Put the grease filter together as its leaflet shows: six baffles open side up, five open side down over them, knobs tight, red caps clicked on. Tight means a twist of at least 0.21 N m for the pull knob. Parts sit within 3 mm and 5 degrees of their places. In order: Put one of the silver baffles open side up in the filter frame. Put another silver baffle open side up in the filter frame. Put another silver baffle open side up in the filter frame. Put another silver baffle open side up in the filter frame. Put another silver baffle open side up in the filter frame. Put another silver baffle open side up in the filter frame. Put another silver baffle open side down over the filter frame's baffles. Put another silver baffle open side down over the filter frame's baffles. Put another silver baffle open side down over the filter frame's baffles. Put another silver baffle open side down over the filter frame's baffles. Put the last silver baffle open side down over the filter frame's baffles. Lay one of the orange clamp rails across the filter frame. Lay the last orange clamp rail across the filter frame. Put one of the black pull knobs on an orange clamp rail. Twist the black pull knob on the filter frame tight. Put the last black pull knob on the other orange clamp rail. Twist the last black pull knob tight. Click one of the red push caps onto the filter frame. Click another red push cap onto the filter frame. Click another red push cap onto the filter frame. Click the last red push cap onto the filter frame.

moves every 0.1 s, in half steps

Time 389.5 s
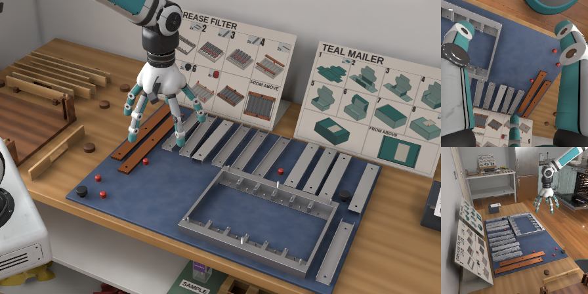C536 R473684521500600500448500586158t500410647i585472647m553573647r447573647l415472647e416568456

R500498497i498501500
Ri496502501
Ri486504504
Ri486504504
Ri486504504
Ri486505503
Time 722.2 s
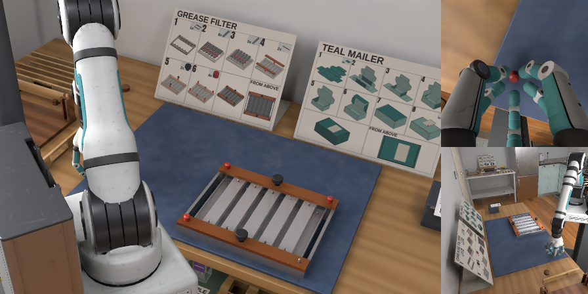C536 R426749551500600499562499422030t500477647i522493646m513518647r486519646l478493647e445608489

R500514497
hold
hold
hold
Rt500502500i499500500m499499500r501499500l502500500
Rt500505500i496501500m497496500r502496500l505501500
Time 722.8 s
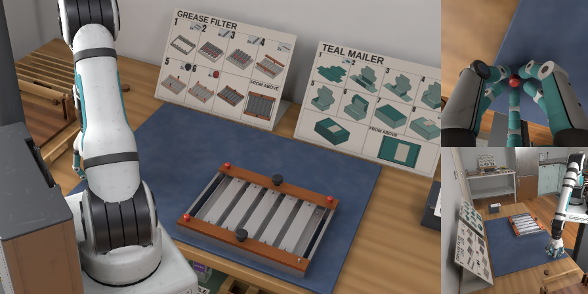C536 R426750550500600500562500422029t500478647i522493646m513518647r487519646l479493647e445609489

Rt500505500
Rt500505500i496501500m497496500r503496500l506502500
Rt500505500i495501500m497496500r503496500l506502500
Rt500505500m497496500r503496500l506502500
Rt500505500i495501500m497495500r503496500l506502499
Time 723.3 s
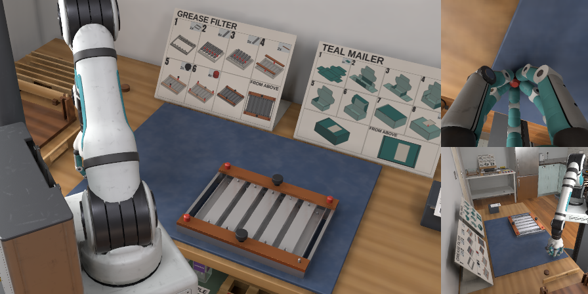C536 R426750550500600500562500422014t500486647i515495647m509513648r491512647l487496648e445609489

Rt500506500i495502500m497495500r503496500l506502499
Rt500500499i495502500m500499499r503496500l501501499
Rt500505497i495502497m496494496r503496497l506502496
R501500499t500511493i487504491m490487490r508489491l515505490
Rt500517490i480506485m486481485r513483485l522507485
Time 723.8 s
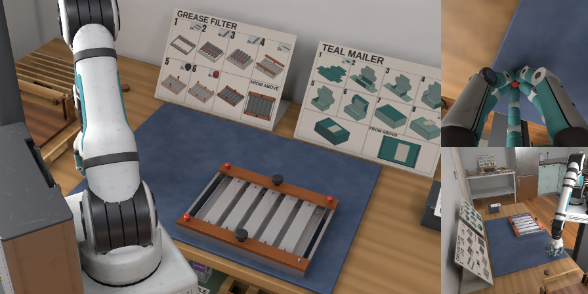C536 R426750550500600500562500422011t500487647i513496646m508512647r492511646l488496647e445609489

Rt500517490i479507485m485480484r514482485l524507484
R501496499
R501486499
R501472499r513482485l522507485
R501452499
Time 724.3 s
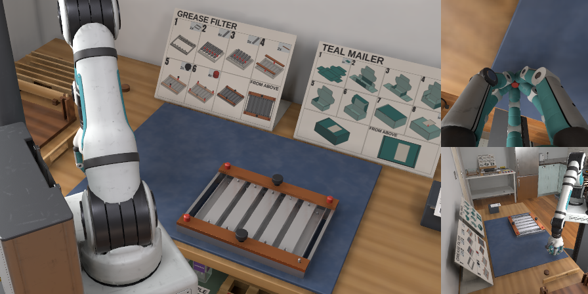C536 R426747550500600500562500422010t500488646i513496646m508511647r492511646l489496646e446607487

R503436497
R517428488
R537430478
R564456461
R585484448
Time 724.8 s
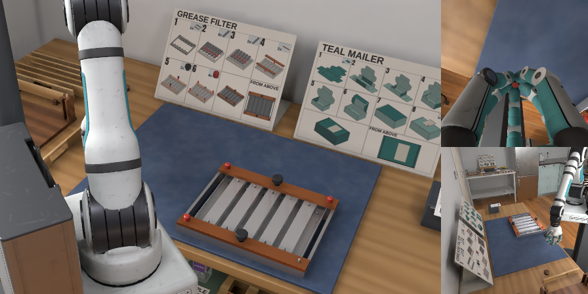C536 R436732545500600500562500422010t500488646i513496646m508511647r492511646l489496646e452598475

R594498443
R594498443
R593500445
R593500445
R594498443
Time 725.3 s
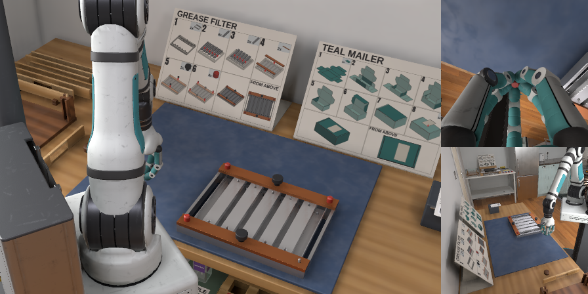C536 R461732530499600500562500422010t500488646i513496646m508511647r492511646l489496646e462592465

R594498443
R594498443
R594500443
R594500443
R593498445
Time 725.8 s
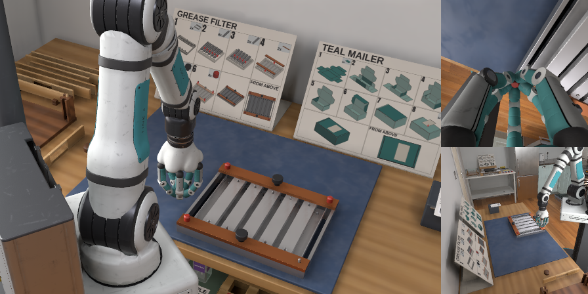C536 R486732515499600500562501422010t500488646i513496646m508511647r492511646l489496646e469589455

R593498445
R594498443
R594498443
R594498443
R594500443
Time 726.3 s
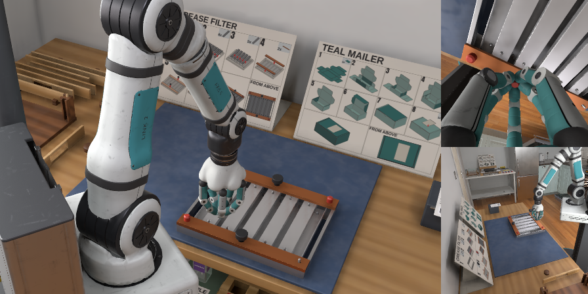C536 R511732501499600500562501422010t500488646i513496646m508511647r492511646l489496646e474589450

R594500443i480505486r513481485l522508485
R594498443
R594498443
R596500442
R596500445
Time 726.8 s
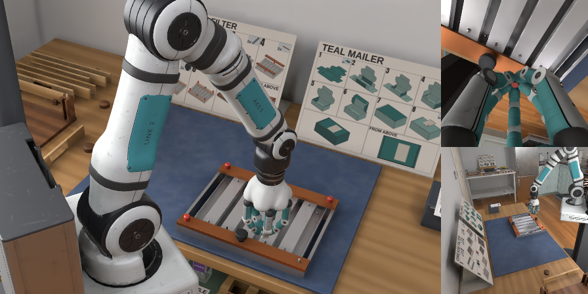C536 R535732486499600500562501422010t500488646i512496646m508511647r492511646l488496647e483590448

R592498446
R586498449
R569498458
R549500472
R525498485
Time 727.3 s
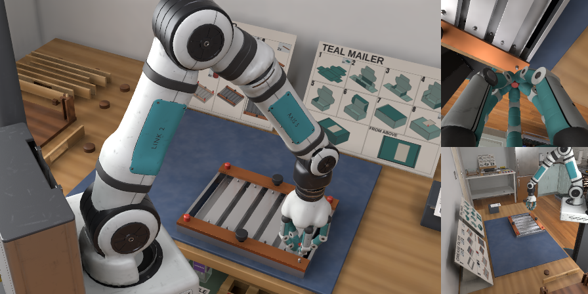C536 R553732475500600500562501422010t500488646i512496646m508511647r492511646l488496647e493592446

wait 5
Ri481506487
hold
R499498499
hold
hold
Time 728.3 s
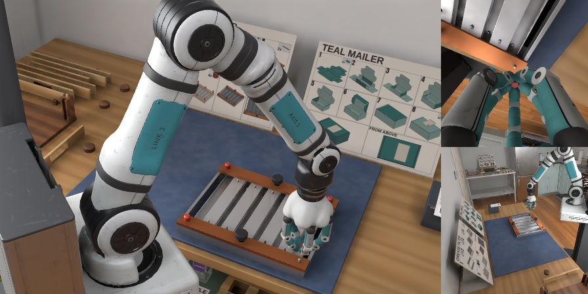C536 R554732475500600500562500422010t500488646i513496646m508511647r492511646l488496647e493593447

R497520500
R496540504
R497540503
R500528500
R500520497
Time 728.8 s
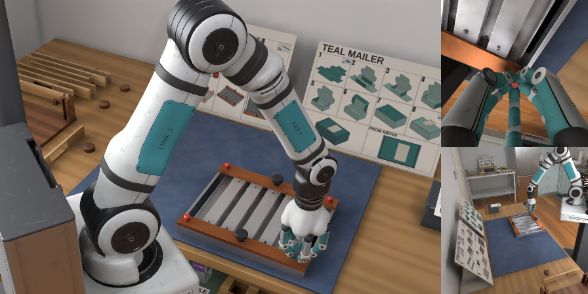C536 R553740476500600500562500422010t500488646i513496646m508511647r492511646l488496647e499595449

R500514497
R499508499
hold
hold
hold
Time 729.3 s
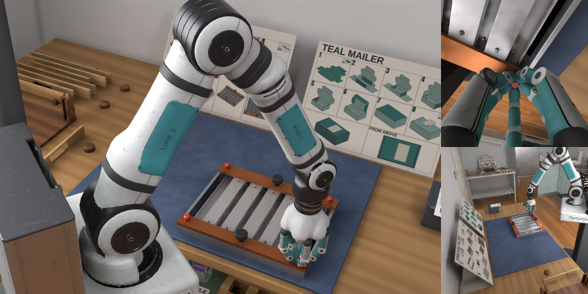C536 R553742476500600500562500422010t500488646i513496646m508511647r492511646l488496646e500596450

R499502499
R499508499
R499512499
R499514499
hold
R497512497
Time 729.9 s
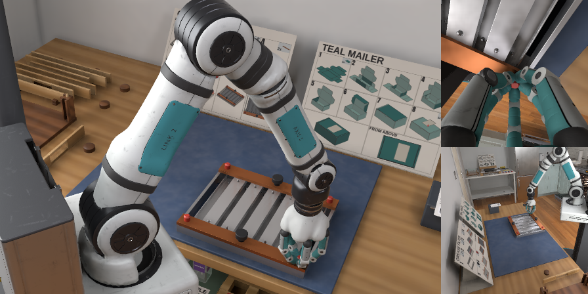C536 R554743476500600500562500422010t500488646i513496645m508511647r492511646l489496646e501597451

Ri480506486r513482485
hold
hold
R499506499
R499502499
R499498499
R497494497
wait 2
R499498499t500512493i484505490m489484489r510486490l517505489
Rt500504498i494502497m496494497r503495497l506502497
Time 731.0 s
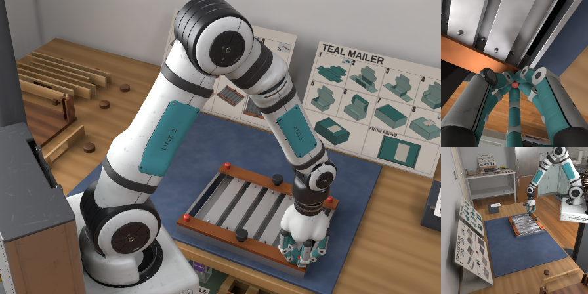C536 R554742476500600500562500422011t500488647i513496646m508512647r492511646l488496647e500597450

Rt500499500i501500500m500501500r500501500l499500500
R499500499
Rt500499499m500500499r500500499
Ri500500499m500500499r500500499l499500499
Rt500497499i502499499m502502499r498502499l497499499
Rt500493500i507497500m504505499r496505500l492497500
Ri508497500r495506500
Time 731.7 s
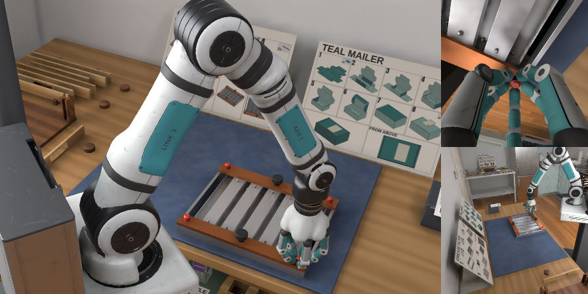C536 R553742476500600500562500422022t500482646i518494645m511516646r489515646l483495646e501597450

Ri505498501m502503500r497504501l495498501
Ri501500501r499501501
hold
Rm500499500r501499500
Ri499500500
R499494499t500497500i502499500m501501500r499501500l498499500
R499476499t500494500i505498500m503505500r497504500l495498500
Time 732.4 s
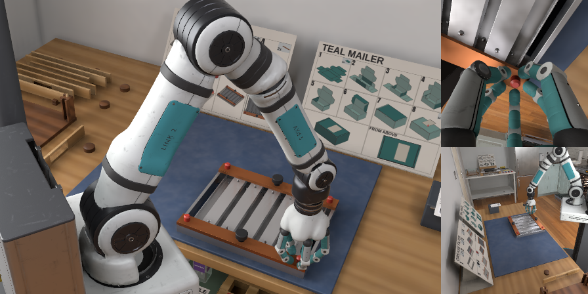C536 R553742476500600500562500422028t500478646i521493647m513518646r487518647l479493647e500596450

R497458497t500491500i508497500m505507500r495507500l492497500
R498446496t500490500i510497500m507509500r493509500l490497500
R498440493t500489500i511496500m507510500r493510500l489496500
R497432489t500492500i509497500r494508500l491497500
R492426485
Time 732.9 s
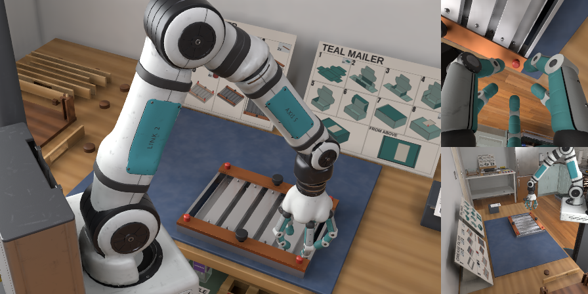C536 R553726475500600500562500422057t500463646i534489646m521529646r479529646l466489647e490591445

R491422480
R489424479
R491436480
R494454486
R497478492
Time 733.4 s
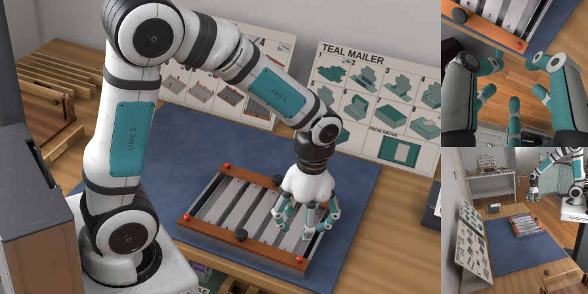C536 R551710471500600500562500422060t500462646i536488646m522530646r478531646l464488647e476587438

hold
R500500497
hold
Rt500498500i502500500m501502500r499501500l498500500
Rt500494500i505498500m504504500r497504500l495498500
Rt500491500i508497500m505507500r495507500l492497500
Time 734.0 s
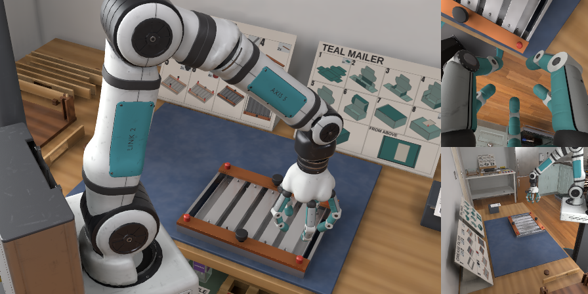C536 R551710470500600500562500422066t500459646i539487647m524533646r476533647l461487647e475587438

Rt500489500i510497500m507509500r494509500l490497500
Rt500489500i511497500m507510500r493509500l489497500
Rt500489500i511496500m507510500r493510500l488496500
Rt500489500i512496500m507510500r493510500l488496500
Rt500489500i512496500m507510500r493510500l488496500
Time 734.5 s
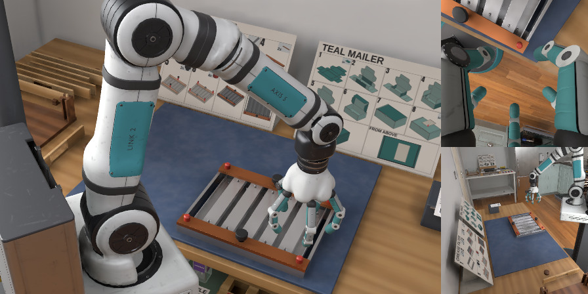C536 R551710470500600500562500422099t500442646i554482647m534547647r466547647l445482647e475587438

Rt500488500i512496500m507510500r493510500l489496500
Rt500488500i512496500m507510500r493510500l489496500
Rt500488500i511496500m507510500r493510500l489496500
Rt500488500i511497500m507509500r493509500l488496499
Rt500491500i511497500m507509500r493509500l488497499
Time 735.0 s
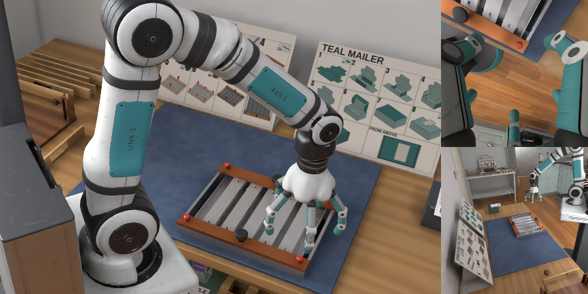C536 R551710470500600500562500422139t500422647i573476647m545562647r455562647l427476647e475587438

Rt500489500i511497500m507509500r493509500l489497500
Rt500489500i511496500m507510500r493510500l489497500
Rt500494501i509497500m505508500r495507500l492497500
Rt500496501m503504500l495498500
Rt500498500r499501500
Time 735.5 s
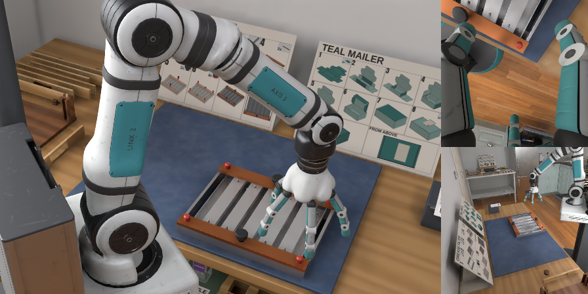C536 R551710470500600500562500422158t500412647i586472647m553573647r447572647l414472647e475587438

hold
hold
hold
hold
hold
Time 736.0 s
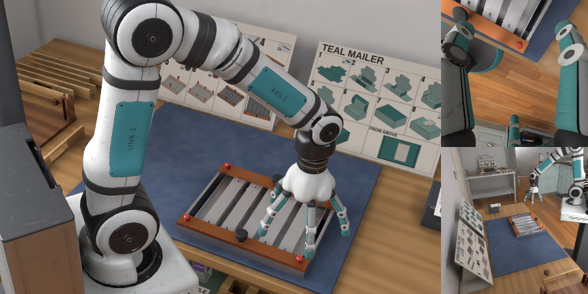C536 R551710470500600500562500422158t500411647i586472647m553573647r447573647l414472647e475587438

hold
hold
hold
hold
hold
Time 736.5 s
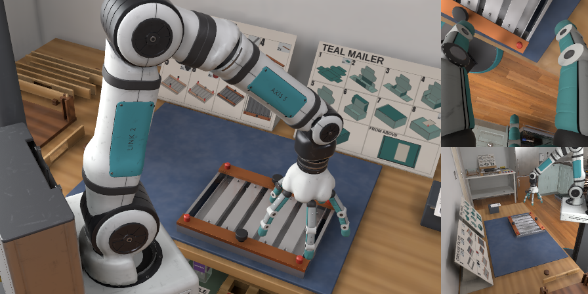C536 R551710470500600500562500422158t500411647i586472647m553573647r447573647l414472647e475587438

done
